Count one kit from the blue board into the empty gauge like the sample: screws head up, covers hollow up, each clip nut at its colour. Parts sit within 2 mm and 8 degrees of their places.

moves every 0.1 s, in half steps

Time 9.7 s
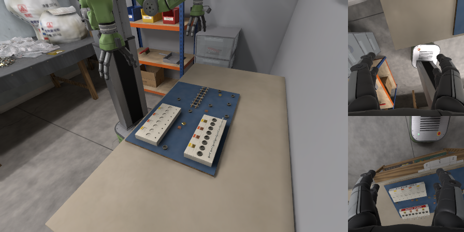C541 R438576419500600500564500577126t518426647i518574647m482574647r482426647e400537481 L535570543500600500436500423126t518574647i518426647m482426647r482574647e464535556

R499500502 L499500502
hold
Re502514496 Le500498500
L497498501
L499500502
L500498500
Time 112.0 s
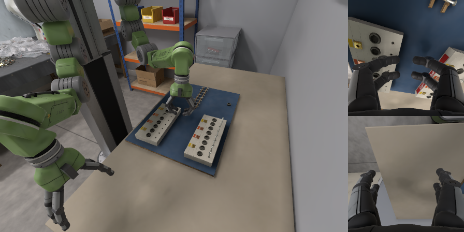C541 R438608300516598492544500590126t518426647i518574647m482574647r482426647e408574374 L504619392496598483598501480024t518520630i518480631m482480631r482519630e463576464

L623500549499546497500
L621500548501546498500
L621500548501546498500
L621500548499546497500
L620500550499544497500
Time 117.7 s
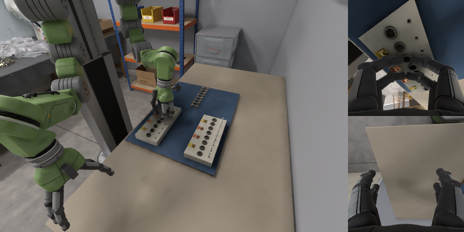C541 R438608300516598492544500590126t518426647i518574647m482574647r482426647e408574374 L482621393486598490556500417013t518516631i518487631m482492628r482508628e456574467

L498502499
L496502503
hold
L497502501
hold
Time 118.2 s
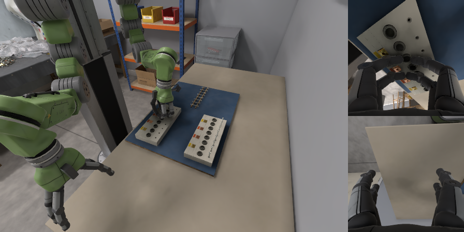C541 R438608300516598492544500590126t518426647i518574647m482574647r482426647e408574374 L481622392486598490556500417013t518515631i518486631m482492628r482508628e456574467

hold
Lt500497498i500504498
Lt500499499i500501499
Lt500501500i500499500m500499500r500501500
Lt500502500m500498500r500502500
Lt500503500i500497500m500497500r500503500
Lt500503500i500497500m500497500r500503500
Lt500504500i500496500m500496500r500504500
Lt500502500
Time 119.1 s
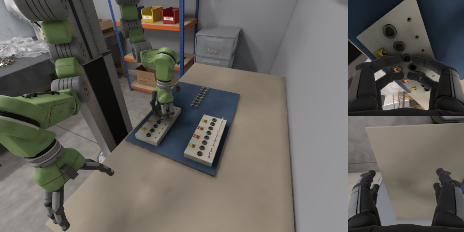C541 R438608300516598492544500590126t518426647i518574647m482574647r482426647e408574374 L481622392486598490556500417020t518519630i518483631m482489628r482511628e456574467

hold
Lt500499500
L500496504
L508486511500504500500
L519476521501508498500m500497501r500503501
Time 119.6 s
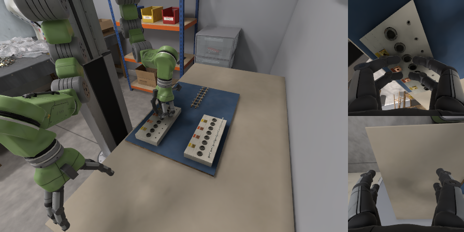C541 R438608300516598492544500590126t518426647i518574647m482574647r482426647e408574374 L483620394486598490554500416021t518519630i518482631m482487628r482513628e456574467

L537480537502518496500t500499500m500496502r500504502
L555490555500526496500r500504502
L572496570501532494500
L582498578501536494500r500502501
L586500582499540493500m500499501
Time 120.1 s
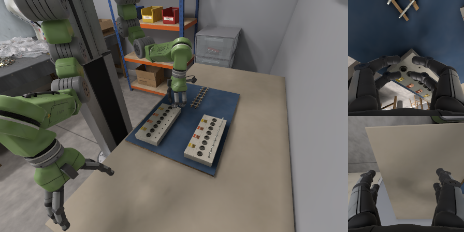C541 R438608300516598492544500590126t518426647i518574647m482574647r482426647e408574374 L500618410488599494530498405021t518518630i518482631m482483630r482517630e459570472

L585502584500540491500
L585502584500540491500
L587500585499540493500
L587500585497542492500
L585500584497542492500
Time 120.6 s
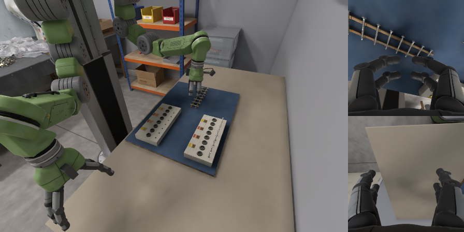C541 R438608300516598492544500590126t518426647i518574647m482574647r482426647e408574374 L524619433492600495492495400021t518518630i518482631m482482631r482518631e464567478

L585500584497540492500
L583502583497538492500
L574504576497536492500
L563506566496532494500
L545514548498524495500
